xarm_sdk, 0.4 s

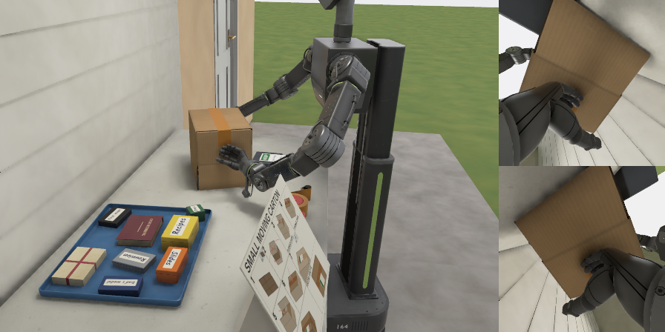R 542 -240 154, 83 47 29, -46 88 -10, 67, tips 13 -2 104, 17 80 105, 4 75 105, -11 81 102, -23 82 89. L 487 136 154, 93 -20 30, 18 98 11, 68, tips 12 2 104, 18 -81 105, 4 -75 106, -11 -81 102, -23 -80 90. Base. Camera 485 1596 746, -6 -92 -40, -100 6 1
right.set_servo_cartesian([542.1, -239.9, 153.6, -19.4, 72.0, 9.1])
right.set_gripper_position(710)
right.move_thumb(12.5, -2.0, 104.2)
right.move_index(17.5, 80.4, 105.4)
right.move_middle(3.5, 75.4, 105.3)
right.move_ring(-10.7, 81.1, 101.9)
right.move_little(-23.1, 81.5, 89.1)
left.set_servo_cartesian([486.8, 136.3, 153.6, 19.7, 71.6, 8.3])
left.set_gripper_position(713)
left.move_thumb(12.4, 2.1, 104.4)
left.move_index(17.9, -80.8, 105.2)
left.move_middle(3.8, -75.3, 105.7)
left.move_ring(-10.5, -80.9, 102.2)
left.move_little(-23.2, -80.4, 89.6)
base.move(0.0, 0.0, 0.0)

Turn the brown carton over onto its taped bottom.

right.set_servo_cartesian([541.8, -235.8, 153.8, -19.2, 71.9, 9.4])
right.set_gripper_position(762)
right.move_thumb(12.4, -2.3, 103.9)
right.move_index(17.6, 80.3, 104.9)
right.move_middle(2.7, 86.9, 104.6)
right.move_ring(-10.7, 80.9, 102.0)
right.move_little(-23.4, 82.2, 88.7)
left.set_servo_cartesian([486.9, 131.8, 153.7, 19.8, 71.7, 8.3])
left.set_gripper_position(771)
left.move_thumb(12.5, 1.6, 104.2)
left.move_index(17.9, -80.9, 105.2)
left.move_middle(2.7, -87.5, 104.3)
left.move_ring(-10.6, -81.8, 102.4)
left.move_little(-23.4, -81.7, 89.5)
base.move(-0.1, 0.1, 0.0)
